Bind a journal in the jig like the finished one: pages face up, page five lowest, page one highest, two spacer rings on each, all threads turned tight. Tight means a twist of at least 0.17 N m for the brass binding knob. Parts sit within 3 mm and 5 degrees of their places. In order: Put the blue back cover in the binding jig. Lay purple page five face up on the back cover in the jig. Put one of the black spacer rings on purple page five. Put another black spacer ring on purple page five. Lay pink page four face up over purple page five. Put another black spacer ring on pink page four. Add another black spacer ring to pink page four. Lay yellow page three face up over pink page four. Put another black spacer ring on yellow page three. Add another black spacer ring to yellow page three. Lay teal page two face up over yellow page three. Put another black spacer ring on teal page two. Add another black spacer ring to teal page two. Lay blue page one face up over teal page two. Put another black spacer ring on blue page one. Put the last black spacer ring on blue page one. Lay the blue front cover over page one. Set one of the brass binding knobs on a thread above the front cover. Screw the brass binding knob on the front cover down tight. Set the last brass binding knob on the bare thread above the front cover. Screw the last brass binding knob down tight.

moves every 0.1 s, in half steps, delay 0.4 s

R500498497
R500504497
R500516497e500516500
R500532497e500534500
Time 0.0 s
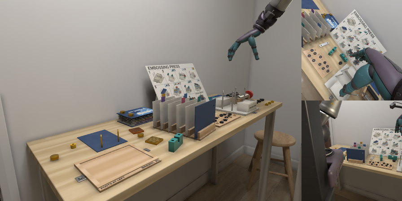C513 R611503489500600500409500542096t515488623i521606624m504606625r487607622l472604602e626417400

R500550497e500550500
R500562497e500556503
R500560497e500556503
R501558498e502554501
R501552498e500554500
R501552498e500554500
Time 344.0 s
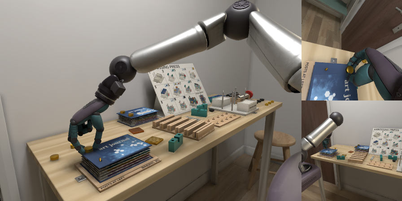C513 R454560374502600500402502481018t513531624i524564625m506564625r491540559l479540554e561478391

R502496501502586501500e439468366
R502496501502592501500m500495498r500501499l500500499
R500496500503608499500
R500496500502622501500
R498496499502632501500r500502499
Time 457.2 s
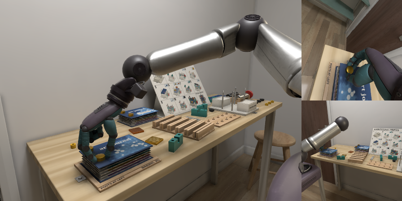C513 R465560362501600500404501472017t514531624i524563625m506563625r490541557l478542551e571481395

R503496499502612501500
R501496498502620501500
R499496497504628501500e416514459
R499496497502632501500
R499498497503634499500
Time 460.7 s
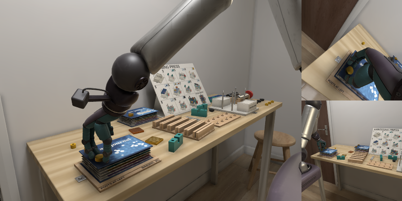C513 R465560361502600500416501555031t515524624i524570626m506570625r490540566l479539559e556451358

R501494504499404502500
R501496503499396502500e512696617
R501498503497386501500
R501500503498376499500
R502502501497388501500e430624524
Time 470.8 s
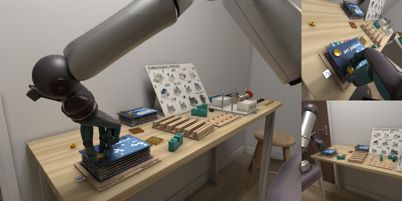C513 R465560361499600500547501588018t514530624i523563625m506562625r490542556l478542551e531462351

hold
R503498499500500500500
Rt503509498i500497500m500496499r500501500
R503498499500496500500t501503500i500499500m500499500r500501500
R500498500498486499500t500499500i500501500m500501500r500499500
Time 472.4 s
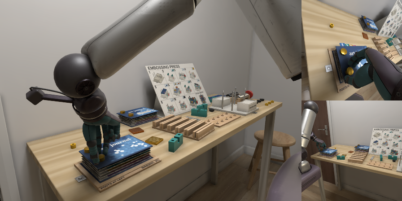C513 R464560362500600500494500600031t515524624i524569625m506570625r490541562l478540556e539457352

R504498501499394502500r500500502e567530590
R501498503499404502500
R501498504499408504500e567598650
R499496504499410504500
R501494504499406504500
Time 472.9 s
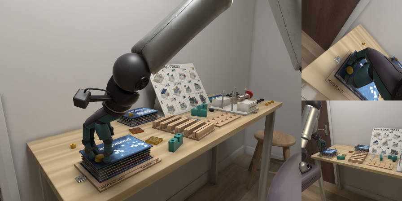C513 R465560361502600500416501554031t515523624i524569625m506570626r490540565l478539560e557451358

R501492504499400502500
R501494503499394502500e510698616
R501498503497384501500
R501500503497376501500
R500502500498368499500e409628518
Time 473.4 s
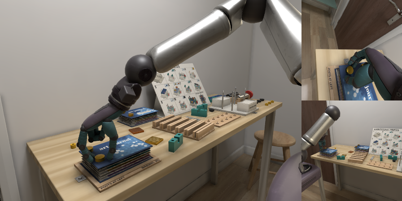C513 R465560362501600501401501488031t515523624i524569625m506570626r490540566l478539560e569471387

R501502498500370500500
R501504496500404500500
R501502498500446500500
hold
hold
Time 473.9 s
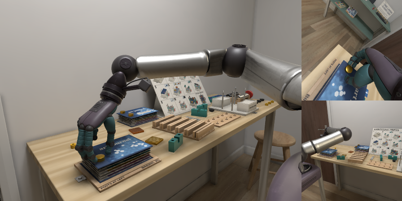C513 R465560363500600500442500419031t515523624i524570625m506570626r490540566l478539560e564507404

hold
hold
R503498499500502500500t500505500i500495500m500495500
R503498497500504500500
R503498497500508500500t500505500i500495500m500494500
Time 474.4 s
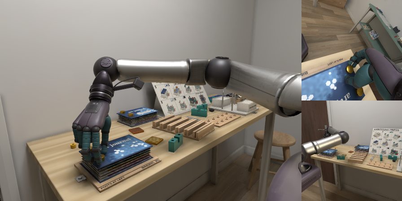C513 R465560362500600500481500402031t515523624i524570625m506570626r490540566l478539560e553513403

R503498499500510500500t500504500i500501500m500494500
R502498501500520500500t500504500i500501500m500499500
R504500501500536500500t500500499i500497500m500498499e535490509
R504500501502568501500t500504499i499494499m500496498r500500499l501500499
R504500499502600501500t501508498i499493498m500493497r500500497l501500497e584442507
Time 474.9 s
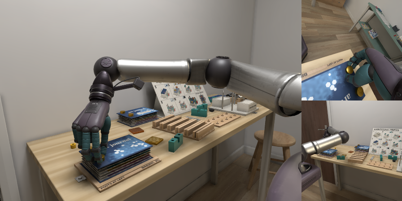C513 R465560362500600500478500402021t515529624i524566626m506565626r490540566l478539560e554513403

R504498499501620503500t501511497i499494498m500493497
R504498499499626502500r500500497l501500497
R505498497499620504500r500500497e543332436
R503498497499610504500l500500498
R503500497499600502500t502507498i499495499m500495499r500500497l500500498
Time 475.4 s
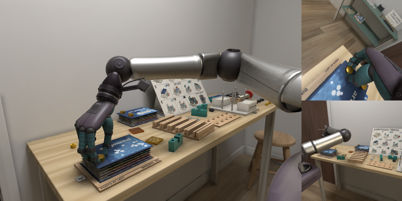C513 R465560362501600501439501421018t515531624i524564625m506563625r490540564l479540558e563508404

R503500497499596502500t502506499i499496499m500496499l500500498e452320338
R503500497499592502500r500501497l500501498e433342316
R503498499499594502500t502508498l500501498
R503496499499598502500t505509498r500501498
R503496499499604502500t506511497i499496499m499494498r500501498l500501499
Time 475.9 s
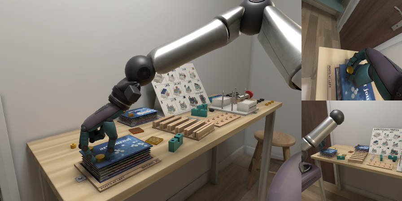C513 R465561362501600500400501490018t514530624i524564625m506563625r490540560l479540554e570474390

R502496501502596501500l500501499e449488436
R502496501502578501500t504510497r499501499
R502496501502560501500r499502499
R503496499502550501500
R503498499500546500500t503509498m500496498
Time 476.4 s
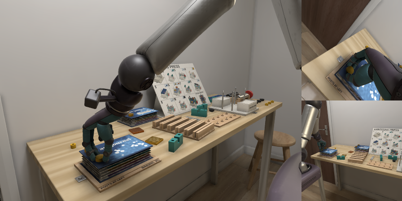C513 R465561361500600499417501556018t514531624i524563625m506564625r490541557l478541552e557450357

R501498498500546500500t503510498m500495498
R500498500500564500500
R500498500500592500500t503510497
R501498498501616498500
R499498497501630498500
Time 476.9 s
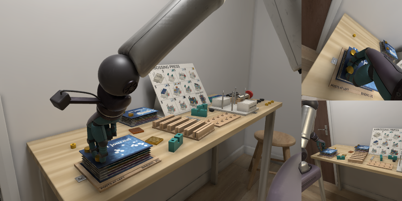C513 R465560361500600500448500586018t515530624i524564625m506563625r490543556l478542551e549451352

R501498498501634498500
R501498498501634498500e415564499
R503496499501608498500
R503498499501566498500
Rt502507499i500499500m500494498
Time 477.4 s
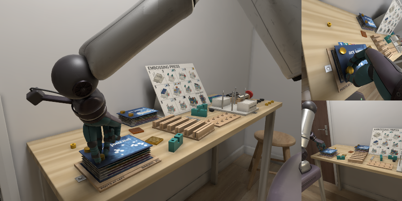C513 R465560361500600500518500598018t514530624i524563625m506563625r490543556l478542551e536457349

hold
hold
R503498499t500508497i500498499m500493497
Rt500506498m500495498
R503498499499496502500t500502500i500499500m500498500
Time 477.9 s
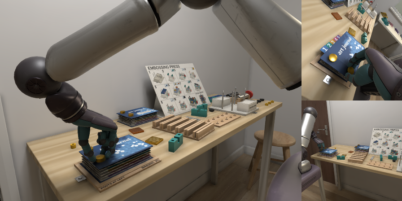C513 R464560361500600500569500572018t516531624i524562625m506565626r490543556l478542551e524466349

R502496501499486502500t500498500i500502500m500501500
R502496501500468500500t500496500i500504500m500503500
R503498499500446500500t500494500i500506500m500505499
R503498499500414500500t499495500m500505499r500499502l500500503e547462502
R504496499500390500500m500502499r500498506l500499504
R506496500500374500500t499499500r500499504l501498506
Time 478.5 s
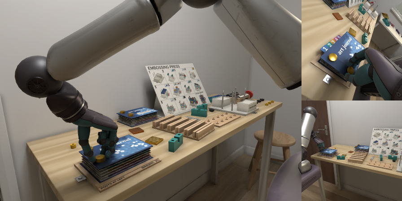C513 R464560361500600500566500575021t517529624i524564625m506566627r490543556l478542551e525466349

R504496499500368500500r500499506e591446509
R505498497500366500500r500499505l500500502
R504500499499366502500r500498503l500500502
R506500500499364502500r500500502
R506498500499368502500r500500501e582484538
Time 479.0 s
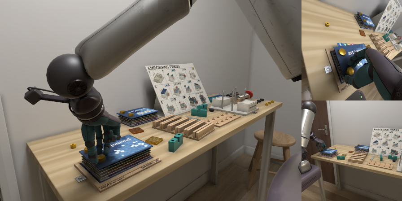C513 R465560361500600500503500600031t516524624i524569625m506570625r490542561l478540556e535458349

R506498500499380502500
R504498501499396502500l501499501
R501498503499406502500e563560635
R501498503499410502500
R501496504499412504500e572642688
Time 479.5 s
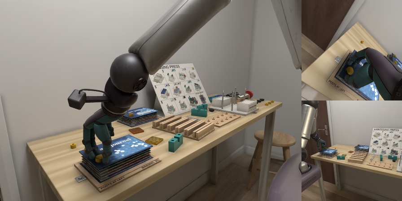C513 R465560361501600500419501559031t516524624i524569625m506570625r490540566l478540559e553450352

R501494504497410503500i500501500
R501494504497402503500
R501496504497394501500
R501500503499384502500
R501502503499376502500e443662549
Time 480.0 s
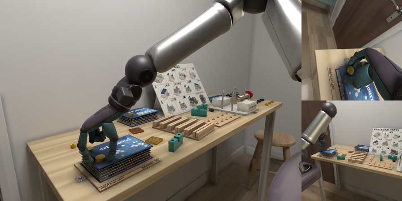C513 R465561361501600501400501494031t516524624i524569625m506570625r490540566l479539560e566463379

R502502501499398502500
R503500499497438501500
hold
hold
hold
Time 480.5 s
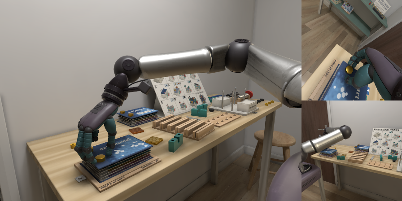C513 R465560362500600500435500424031t516524624i524570625m506570625r490540566l479539560e568501403

hold
R503502499t499504500i500495500m500496500
R503504499
Rt500504500i500495500m500495500
Rt500504500i500495500m500495500
Ri499500500m500495500
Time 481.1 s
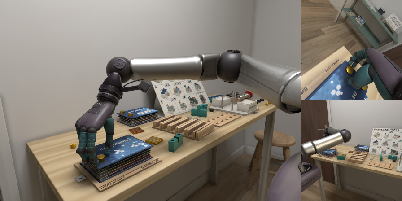C513 R465560362500600499449499414031t516524624i524570625m506570625r490540566l479539560e563509404

R502502501500502500500t500505500i499501500m500501500
R504502501500506500500t500505500m500501500
R504502499500514500500t500506500
R503502499500528500500t500506500
R501502498500540500500t501507500
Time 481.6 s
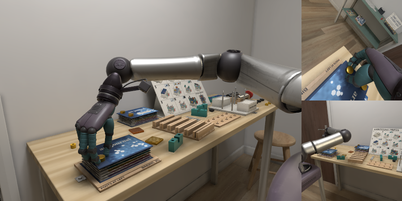C513 R465560361500600500449500414022t515528625i524566626m506564626r490540566l479539560e563509404

R501504498500550500500t501508499e533460495
R503504497500554500500t503511497i500495499m500495498
R503504497499554502500t505525490i499487496m499488495r500500498l500500498
R503504497499554502500t508538481i497479492m499481491r500500497l501500497
R501502496499554502500t510540478i497478491m499480490r500500497e518424470
